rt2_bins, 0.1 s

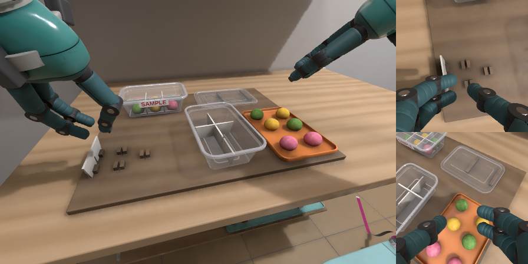R 452 -291 144, 52 36 -78, 57 -82 1, 37, tips 0 -27 146, 12 26 147, -12 26 147. L 425 77 100, 32 -7 -95, -23 -97 -1, 12, tips 0 15 146, 12 -14 147, -12 -14 147. Base. Head -14 36. Camera 192 -22 233, 78 -20 -59, -25 -97 0

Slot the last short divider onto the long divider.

0 128 128 128 128 128 128 181 128 128 128 128 128 128 128 128 128 126 135 126 128 129 140 230 128 128 128 128 128 128 128 128 128 128 128 128 128 128
